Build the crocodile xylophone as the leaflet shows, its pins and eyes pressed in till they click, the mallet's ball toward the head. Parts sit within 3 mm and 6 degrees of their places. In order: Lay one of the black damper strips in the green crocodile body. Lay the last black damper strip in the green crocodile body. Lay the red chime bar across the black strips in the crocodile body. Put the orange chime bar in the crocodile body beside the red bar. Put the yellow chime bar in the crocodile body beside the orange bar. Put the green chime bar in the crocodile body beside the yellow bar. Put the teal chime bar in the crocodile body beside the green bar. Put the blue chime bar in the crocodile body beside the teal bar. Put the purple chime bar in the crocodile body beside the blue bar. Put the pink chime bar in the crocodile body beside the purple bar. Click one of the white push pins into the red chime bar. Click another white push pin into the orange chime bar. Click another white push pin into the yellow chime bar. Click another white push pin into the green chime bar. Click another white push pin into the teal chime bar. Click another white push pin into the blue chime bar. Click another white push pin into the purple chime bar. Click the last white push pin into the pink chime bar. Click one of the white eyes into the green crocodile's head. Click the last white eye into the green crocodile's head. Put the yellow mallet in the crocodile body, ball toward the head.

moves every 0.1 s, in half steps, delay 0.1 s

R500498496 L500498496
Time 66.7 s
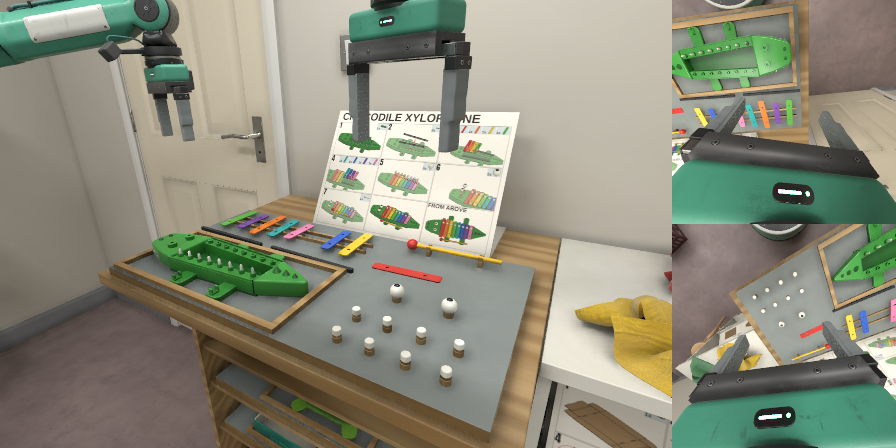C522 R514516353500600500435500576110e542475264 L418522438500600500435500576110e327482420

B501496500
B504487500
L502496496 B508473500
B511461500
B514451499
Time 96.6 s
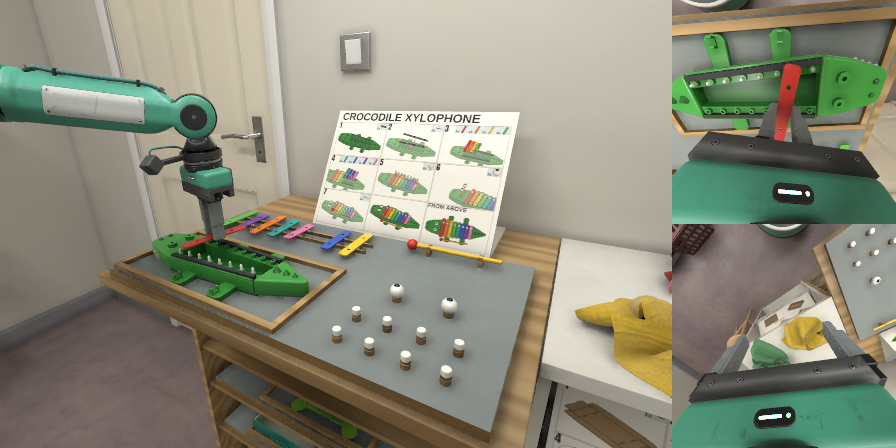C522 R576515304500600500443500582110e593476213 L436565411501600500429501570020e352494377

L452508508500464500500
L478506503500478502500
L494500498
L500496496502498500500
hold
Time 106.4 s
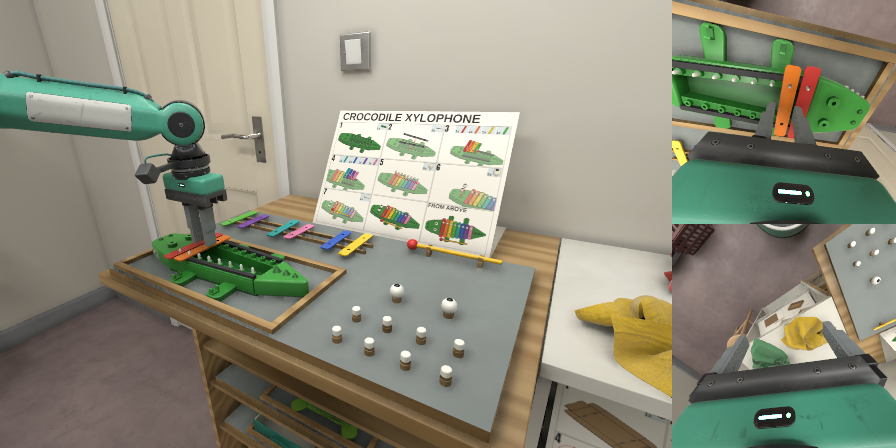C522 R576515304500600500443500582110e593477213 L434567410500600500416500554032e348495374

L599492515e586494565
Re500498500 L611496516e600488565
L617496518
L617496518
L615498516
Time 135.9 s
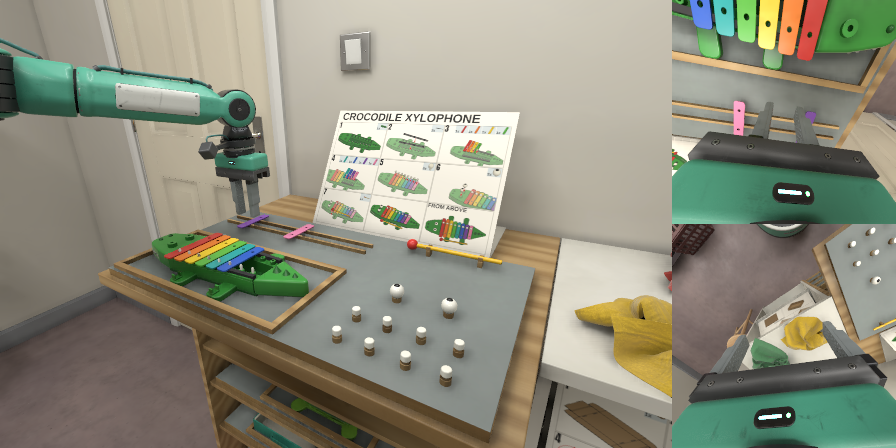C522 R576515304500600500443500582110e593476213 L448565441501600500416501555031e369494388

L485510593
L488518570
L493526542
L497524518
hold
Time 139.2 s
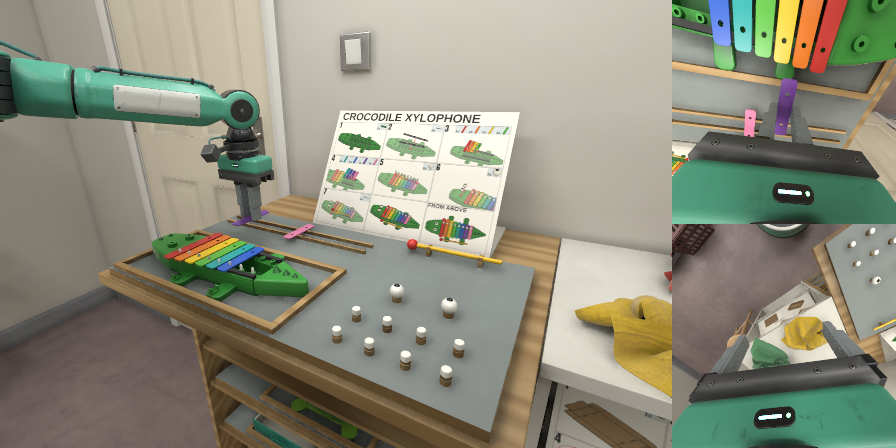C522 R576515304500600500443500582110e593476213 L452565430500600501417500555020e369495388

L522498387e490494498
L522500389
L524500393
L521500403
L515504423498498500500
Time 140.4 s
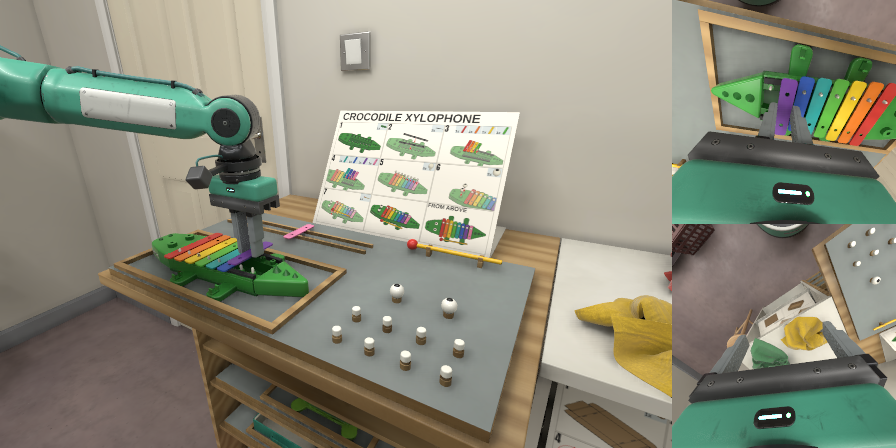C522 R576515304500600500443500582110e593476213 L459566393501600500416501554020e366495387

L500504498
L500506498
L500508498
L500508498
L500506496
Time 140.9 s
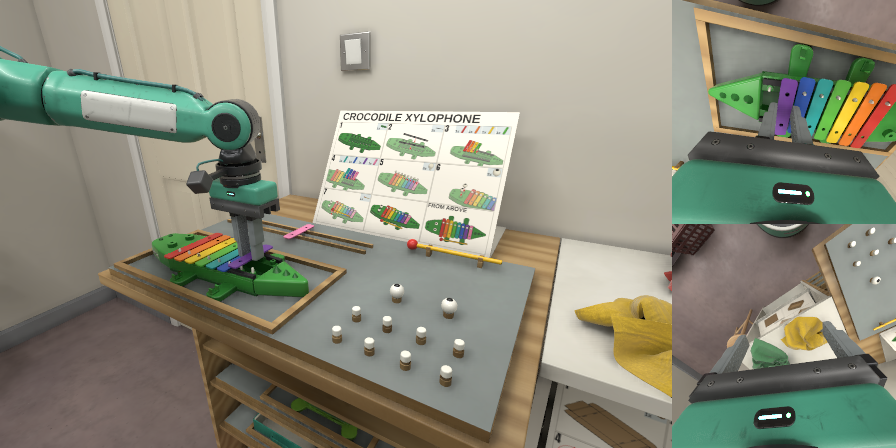C522 R576515304500600500443500582110e593476213 L459568393501600500416501554020e366495387

L500504496
hold
hold
L498498498
hold
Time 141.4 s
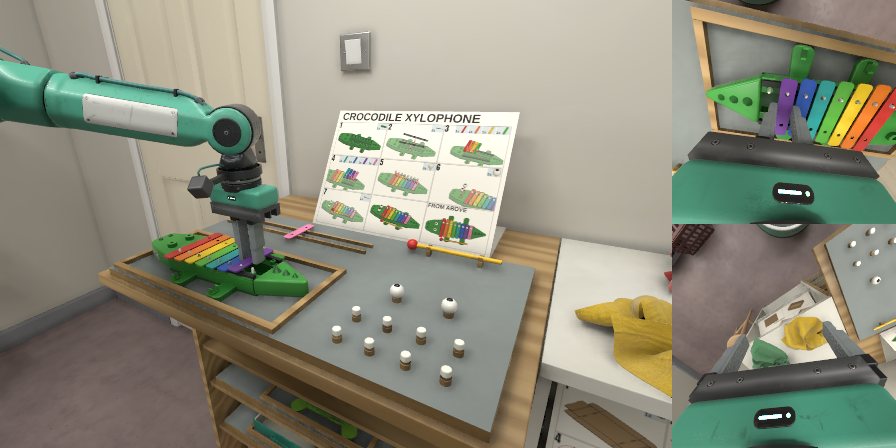C522 R576515304500600500443500582110e593476213 L459570393501600500416501554020e367496387

L500498498
L500498498502500500510
L500498498502500500505
hold
hold
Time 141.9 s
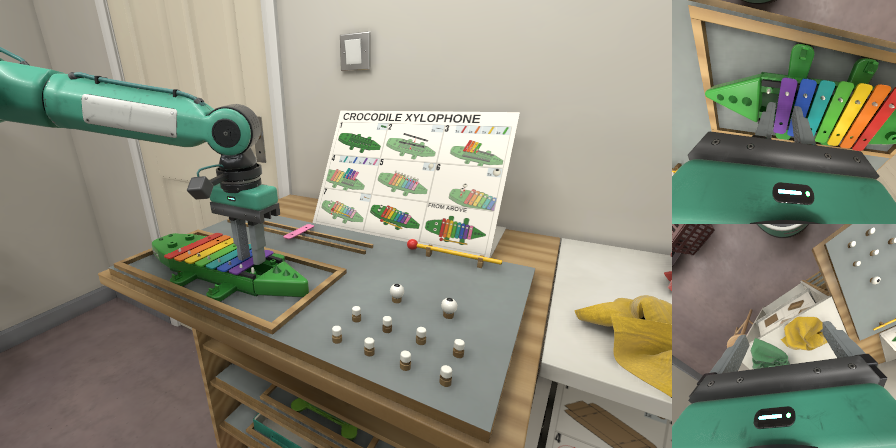C522 R576515304500600500443500582110e593476213 L459570393501600501416500554025e367496387

L500490498
L500478500
L504472514500502500506
L513476538
L522484563500502500500
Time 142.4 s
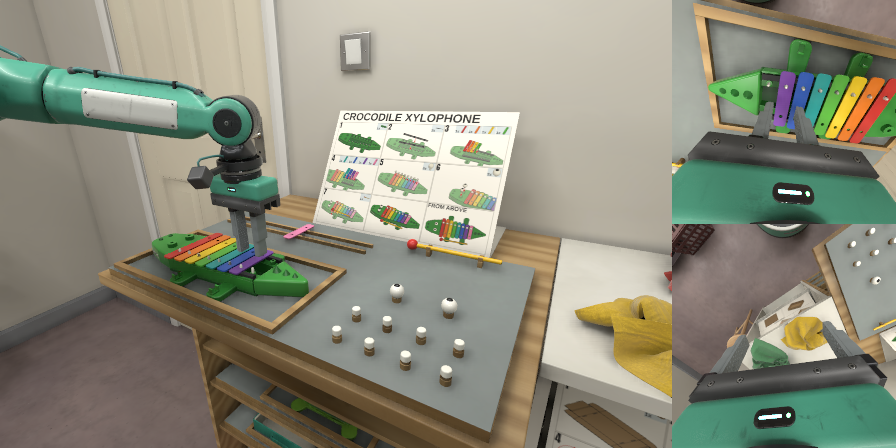C522 R576515304500600500443500582110e593476213 L460566396501600500416500555031e366495387

L527492583500502502500
L531498591e551496524
L531498597502504500500e557492526
L531498597
L529496597502502500500
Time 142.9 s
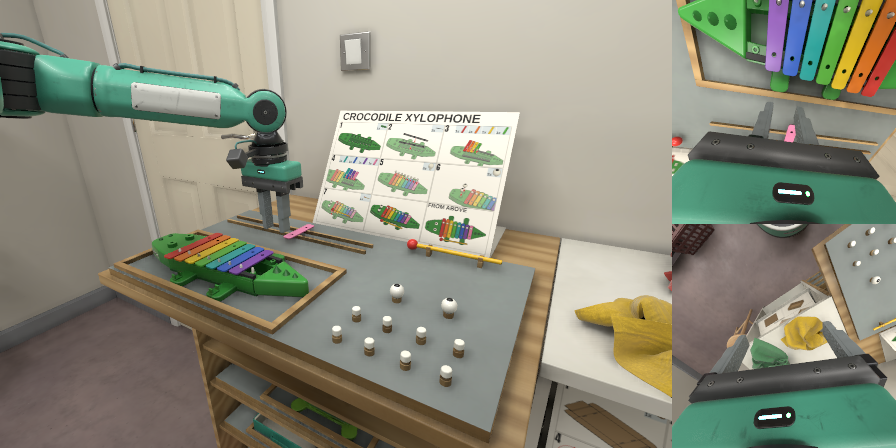C522 R576516304500600500443500582110e593476213 L468565419500600500418500557031e377494392

L529502593502502500500
L527510583502502500500
L520518563502502500500
L513526538502502500500
L505522516502502500500
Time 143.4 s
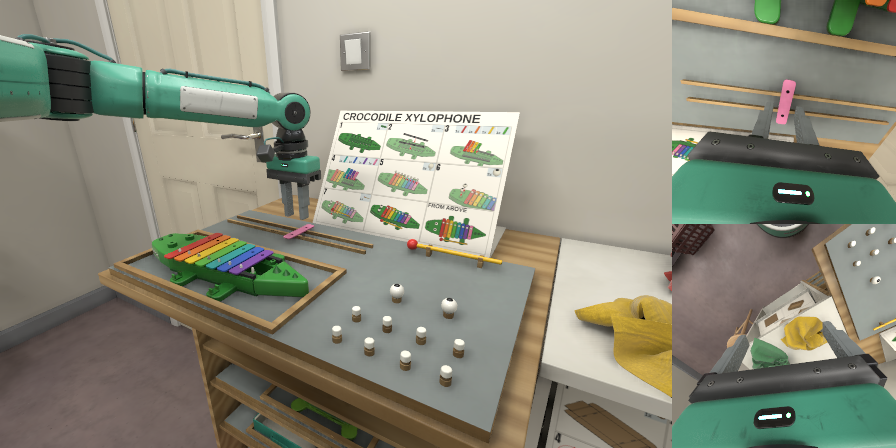C522 R576515304500600500443500582110e593476213 L475568440500600500419500558031e392496396

L500510502
hold
hold
L500498498
L500504498
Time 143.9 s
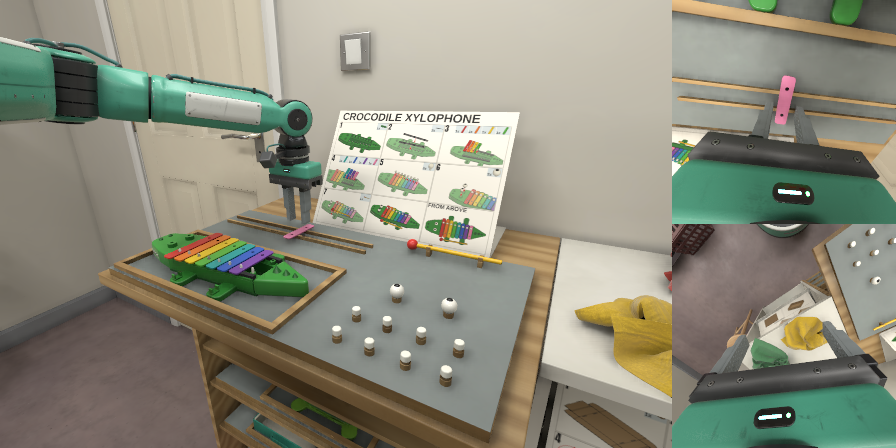C522 R576515304500600500443500582110e593476213 L475570441500600500419500559031e394497397

L500512498
L500520498
L500524496
L500520496
L500512498
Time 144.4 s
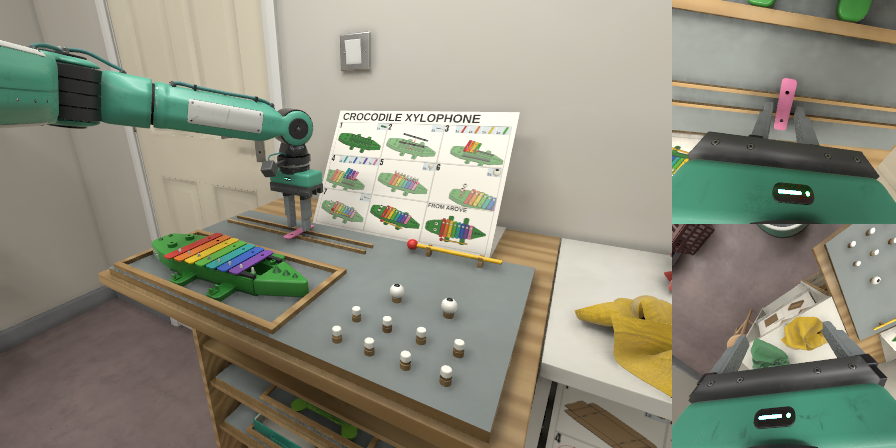C522 R576515304500600500443500582110e593476213 L475575441500600500419500559031e394499397

L500504498
hold
L500498496
L500498496500500500468
hold
hold
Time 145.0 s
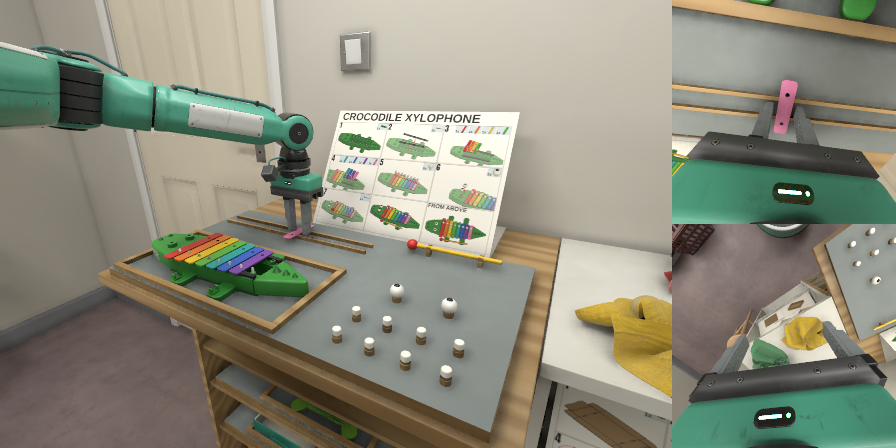C522 R576515304500600500443500582110e593476213 L475577441500600500419500559028e395499397

hold
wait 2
L500480498
L500464492e498484500
L495448472
L490444448500498500500
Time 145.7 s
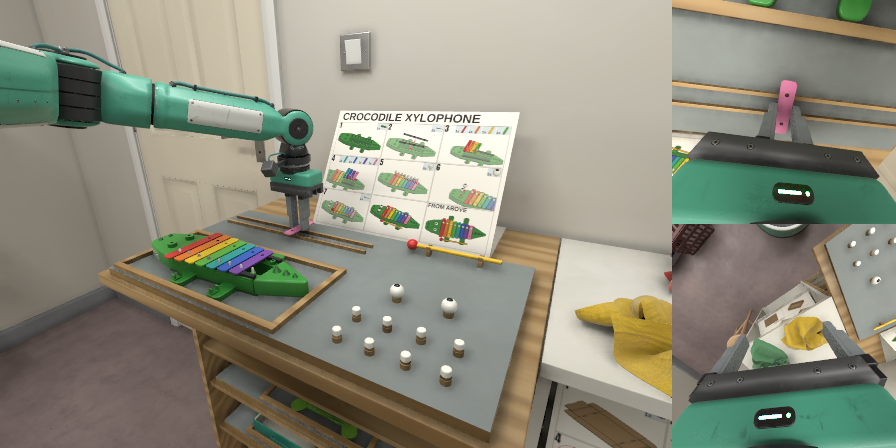C522 R576515304500600500443500582110e593476213 L475574441500600500419500559020e394498397

L483456423
L481476405500498500500
L480490395500496500500
L480496395
L480498393498498500500
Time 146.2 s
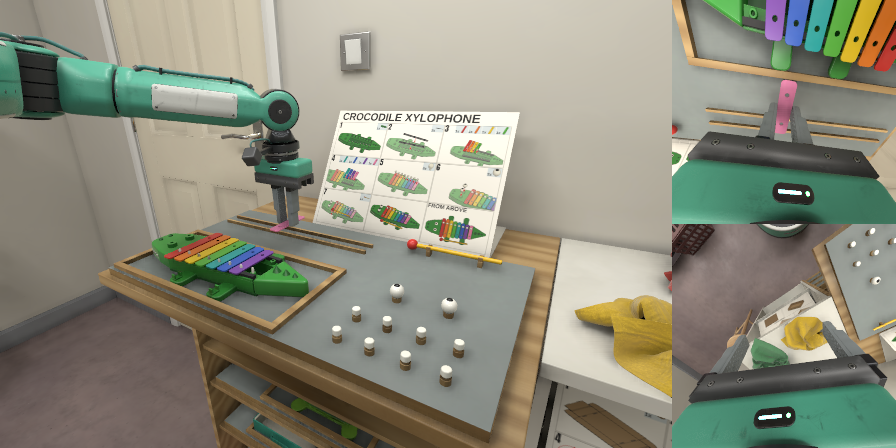C522 R576515304500600500443500582110e593476213 L471565421501600501418500557020e382495393

L480498393498498500500e470494489
L481498401
L483500411498498500500
L486506430498496500500
L490508454
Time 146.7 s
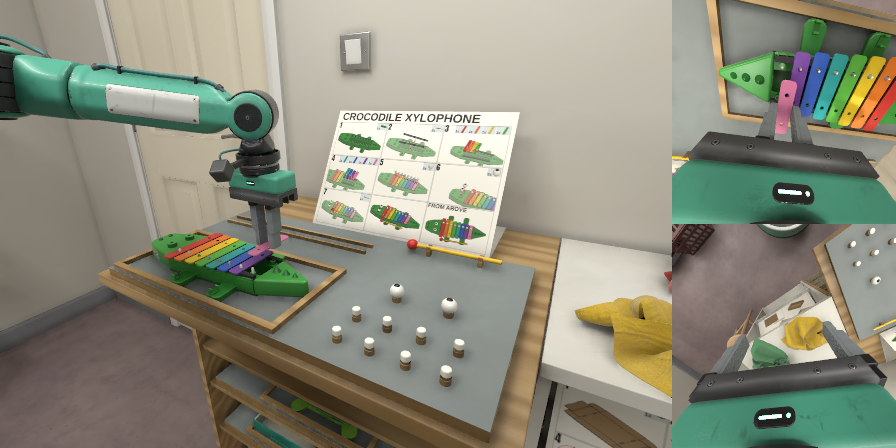C522 R576515304500600500443500582110e593476213 L466565396501600501417500555020e373495390

L495506476
hold
L500498496
hold
hold
L500500498
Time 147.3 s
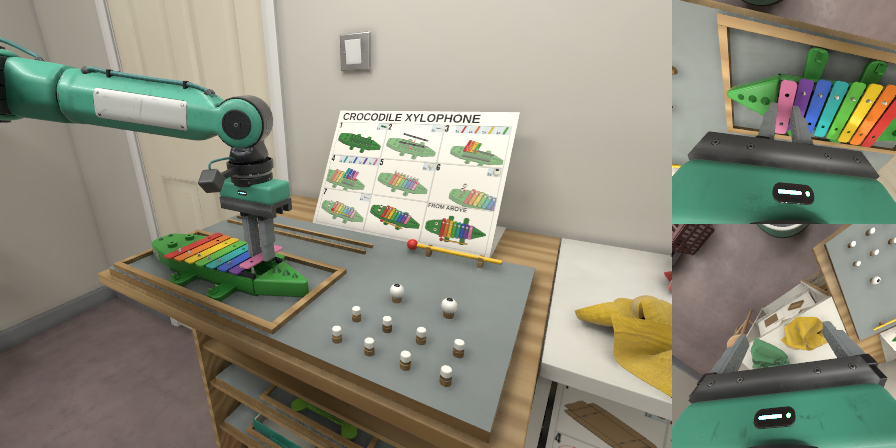C522 R576515304500600500443500582110e593476213 L464567390500600500416500554020e371495389

L500502498
L500506498
L500506498
L498508498
L498508498
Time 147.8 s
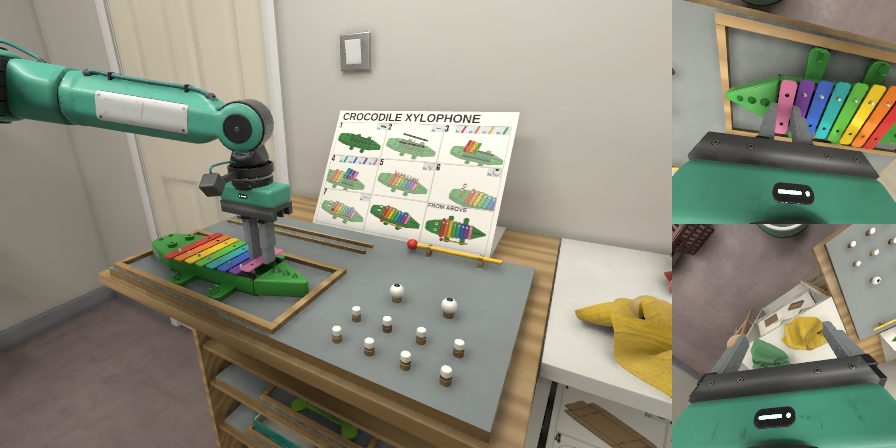C522 R576515304500600500443500582110e593476213 L464568390500600500416500554020e372495389

L500506498
L500502498
hold
hold
hold
L500498498500500500510
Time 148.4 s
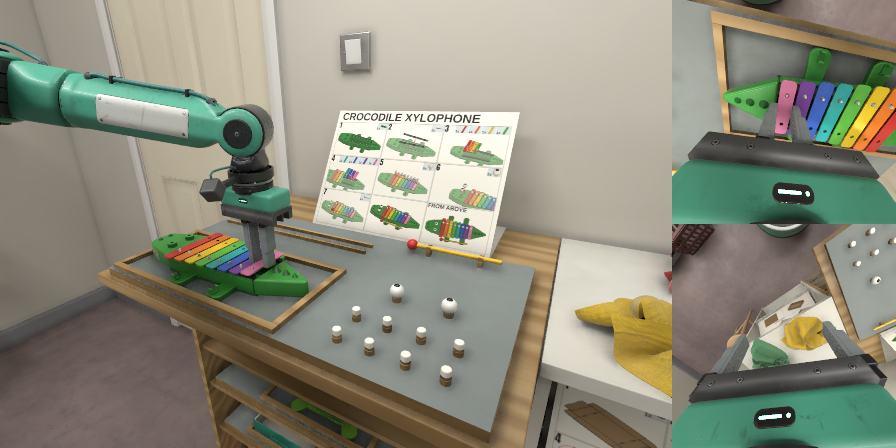C522 R576515304500600500443500582110e593476213 L464570390500600500416500554020e372496389

L500498498500500500506
hold
hold
L500490496500502500500
L502478496500506500500
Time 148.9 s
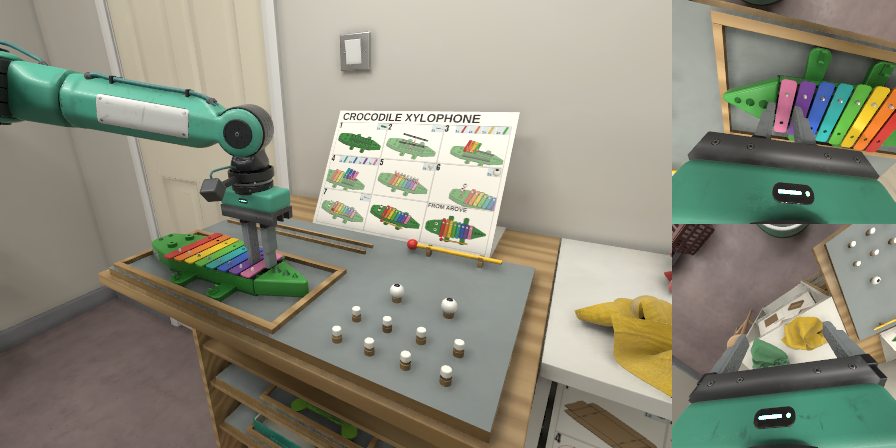C522 R576515304500600500443500582110e593476213 L464570390500600500416500554026e372496390

L510474492502514500497
L521480481502526500500
L529486473500536500500
L533492471500538500500
L535496473500538500500
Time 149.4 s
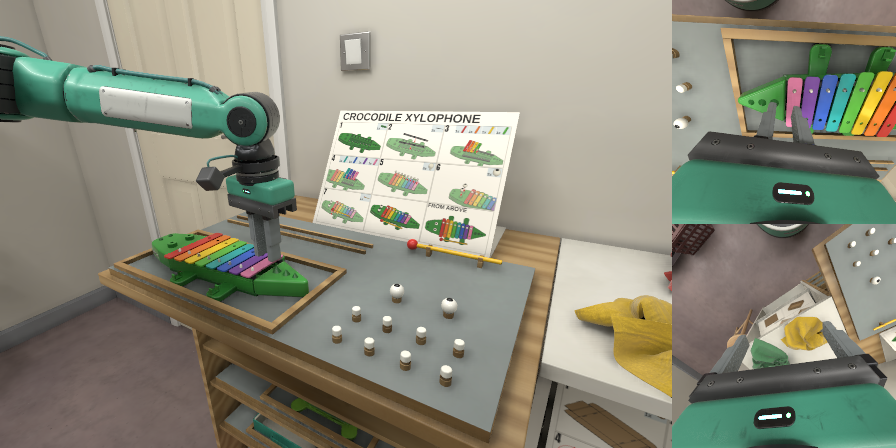C522 R576515304500600500443500582110e593476213 L468565387501600501427500568023e375495391

L535498471500538500500e549494518
L535498471500538500500e545496515
L535496473500538500500e545500515
L533498473500538500500e546502512
L533498473500538500500e548500512
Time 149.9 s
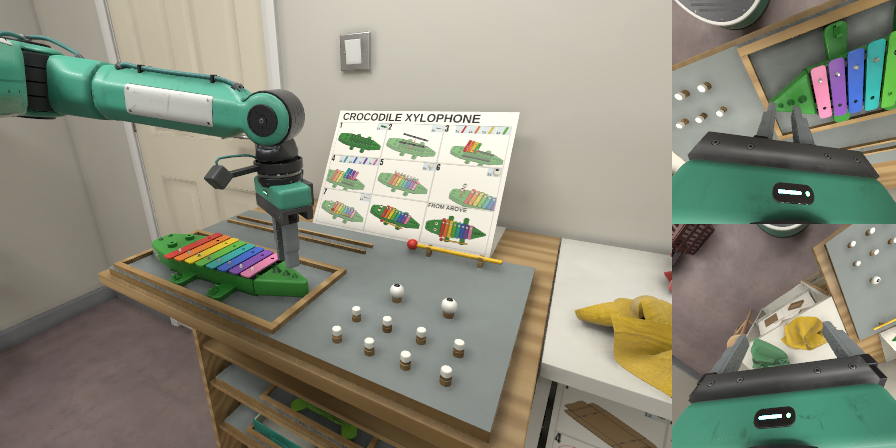C522 R576515304500600500443500582110e593476213 L477565380501600500455500589023e386495395

L535498471500538500500
L535498471500536500500
L535498473500538500500
L533498473500538500500
L533498473500538500500
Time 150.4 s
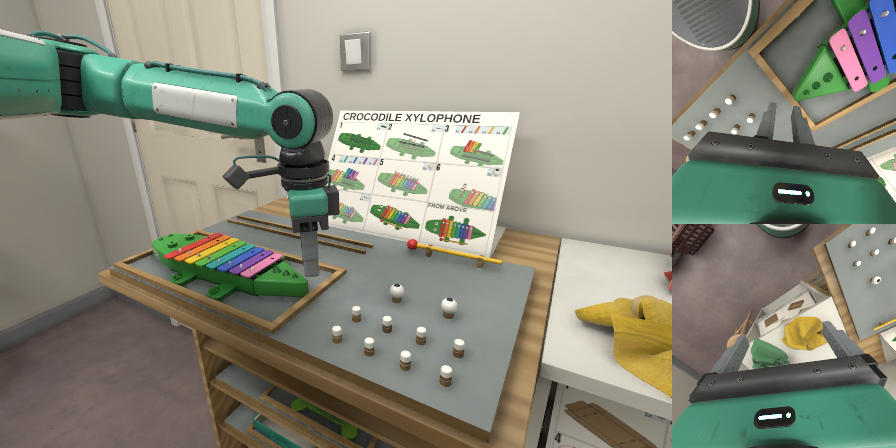C522 R576515304500600500443500582110e593476213 L487565373500600500488500599023e397495397

L535498471502538500500
L535500471502538500500
L535502473500538500500
L533504475500536500500e548500502
L531508473500536500500e546498502
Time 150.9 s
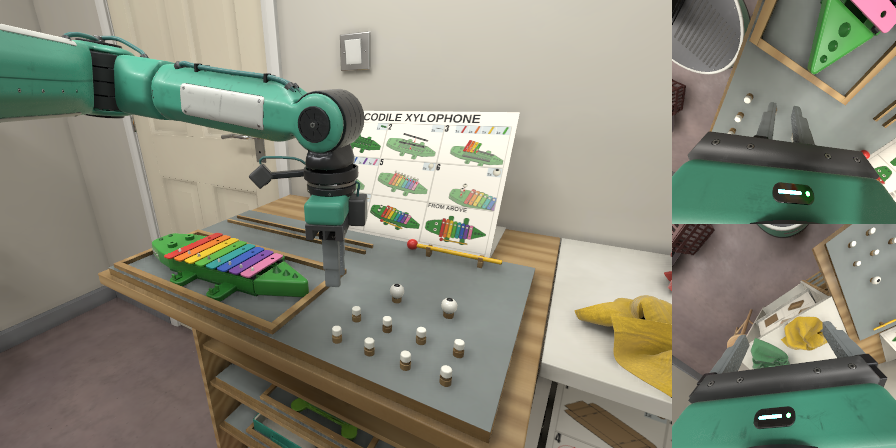C522 R576515304500600500443500582110e593476213 L496565366500600501523499597023e409496399

L527516477500538500500
L517522483500538500500
L510518492500530498500
L502510496500514498500
hold
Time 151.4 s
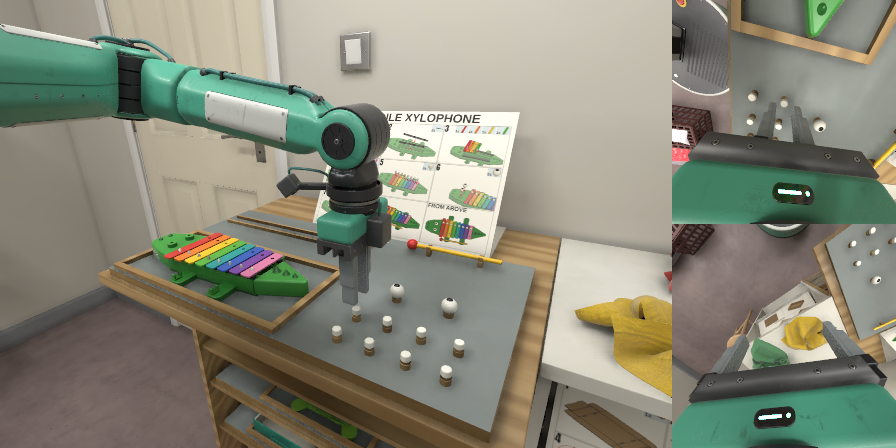C522 R576515304500600500443500582110e593477213 L502570361500600501553500585023e418497398

hold
hold
L500506498
L500516498
L498520498
L498518498
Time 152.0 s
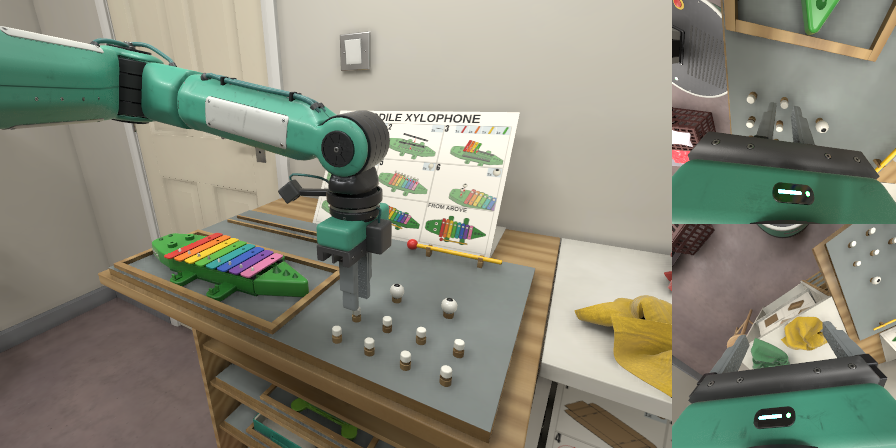C522 R576515304500600500443500582110e593477213 L502572361500600501554499584023e418498398

L498514498
L498508498
L500502500
hold
hold
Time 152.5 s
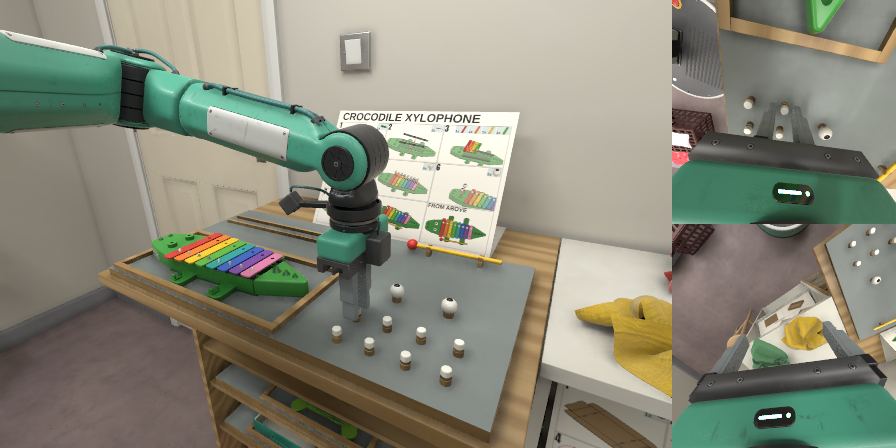C522 R576515304500600500443500582110e593477213 L502576361500600501554499584023e418500398

L498498498500500500477
hold
hold
hold
hold
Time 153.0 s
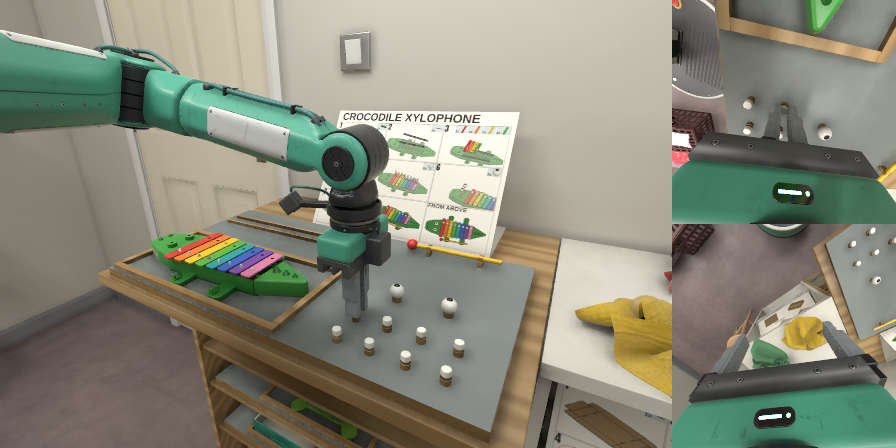C522 R576515304500600500443500582110e593477213 L502576361500600500554499584010e418500398

hold
L500484498
L496466500
L484446511
L467438525
L443448544
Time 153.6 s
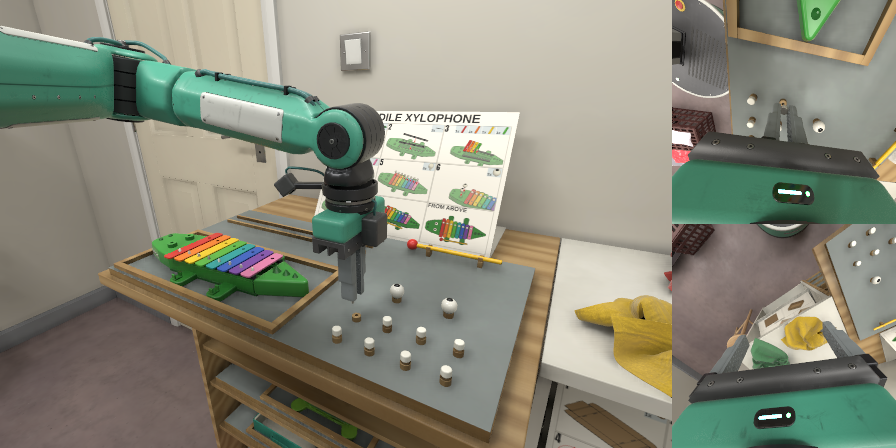C522 R576515304500600500443500582110e593477213 L500568363501600501554499584010e416497399

L422466561e406482493
L412484569e396490487
L410494571e397498479
L410498571e399502475
L412498571e407502471
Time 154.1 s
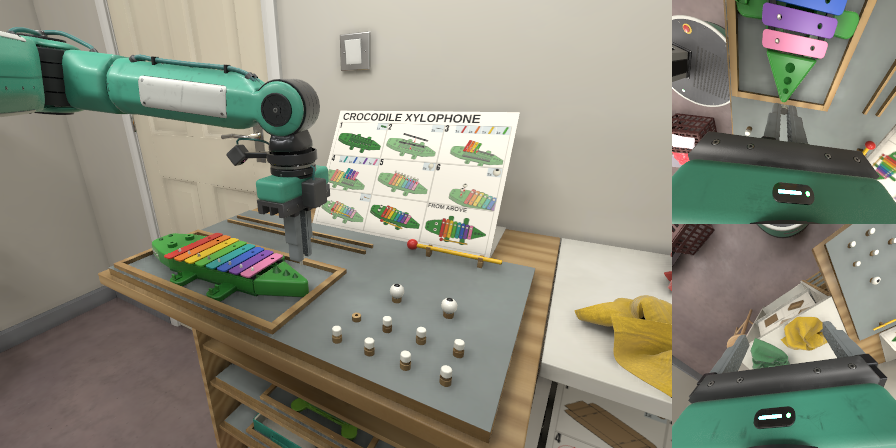C522 R576515304500600500443500582110e593477213 L479562380501600500554500584010e390494396

L412498569e415502469
L412498569e421502465
L412498571
L412498571
L412498571
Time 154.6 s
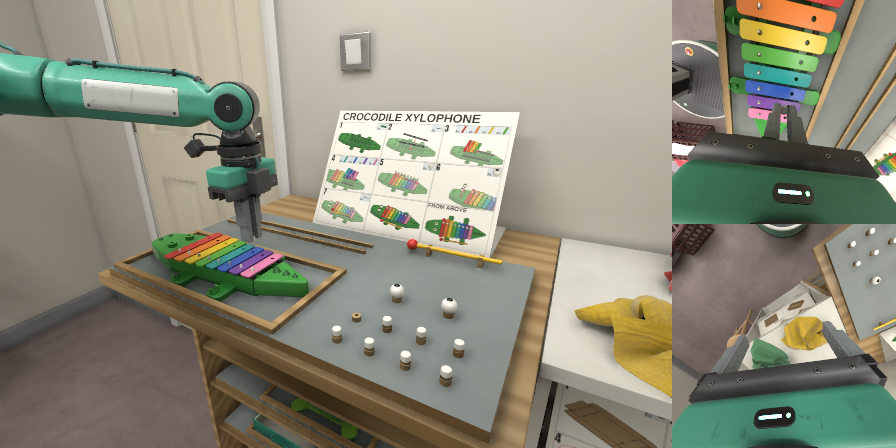C522 R576515304500600500443500582110e593477213 L457562400501600500554500584010e366494387

L412498569
L416498565
L422502561
L443508546
L465514527
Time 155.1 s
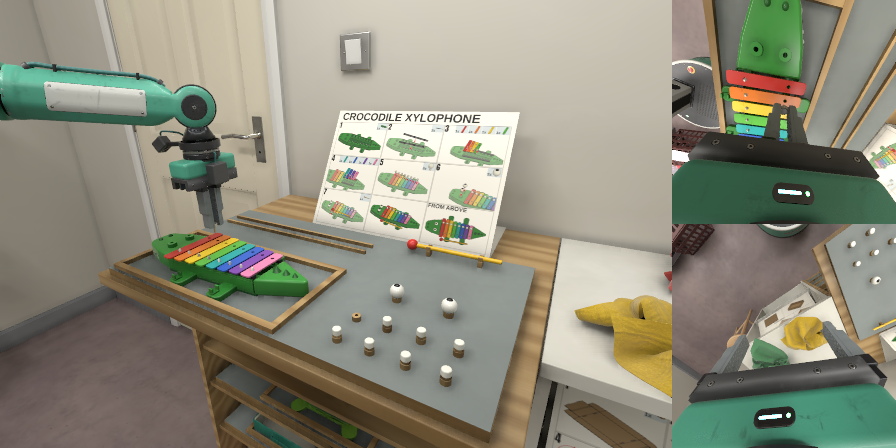C522 R576515304500600500443500582110e593477213 L435562418501600500554500584010e352495377

L484510511
hold
L500498498
hold
hold
L500500496
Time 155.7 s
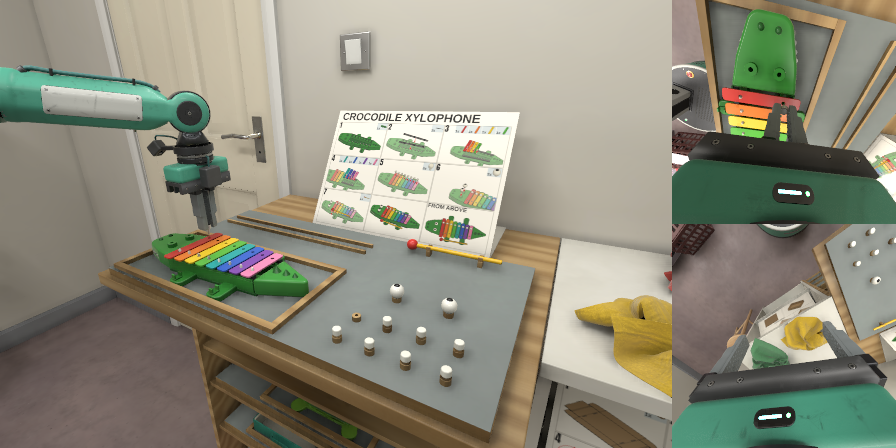C522 R576515304500600500443500582110e593477213 L432564421501600500554500584010e350495376

L500504496
L500506496
L502508498
L502508498
L500508498
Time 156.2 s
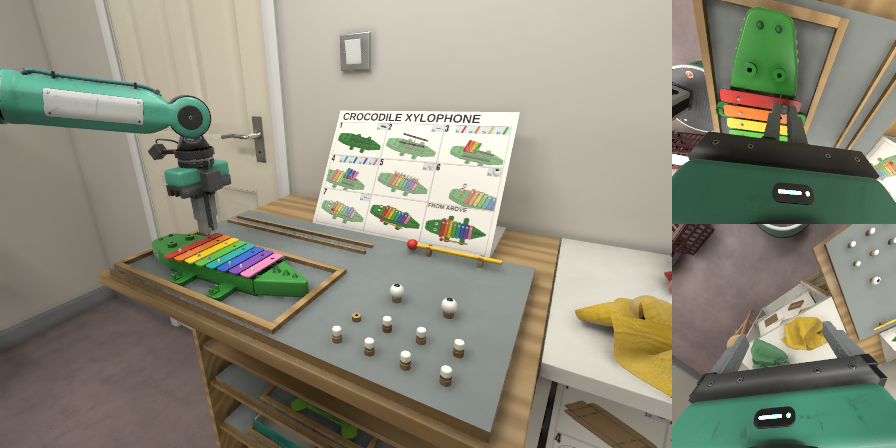C522 R576515304500600500443500582110e593477213 L432567421500600500554500584010e350495376

L500508498
L500512498
L498514498
L498514496
L498516496
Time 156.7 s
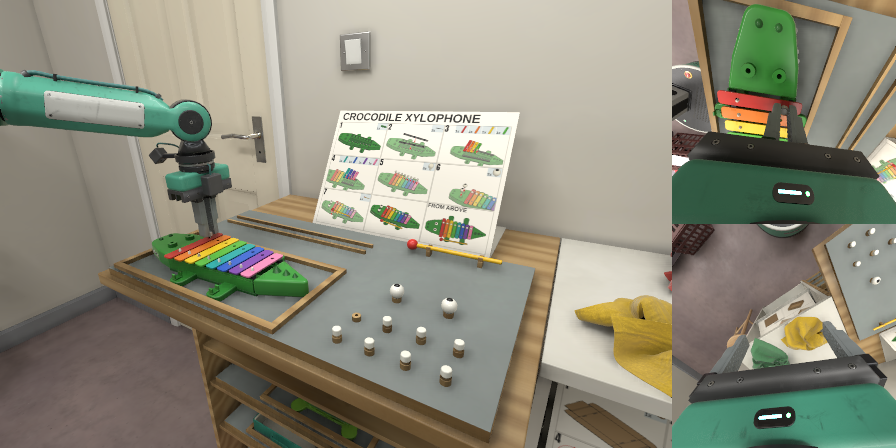C522 R576515304500600500443500582110e593477213 L432568421501600500554499584010e351495377

L498518496
hold
hold
L498504496
L498498496500500500510
L498496496500500500508
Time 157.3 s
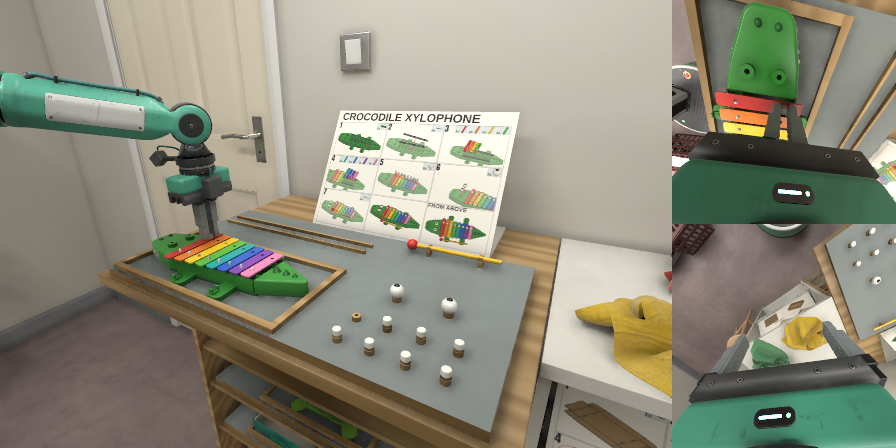C522 R576515304500600500443500582110e593477213 L432569421501600501554499584011e351495377

hold
hold
L500494496
L502484496
L506474492500500500505
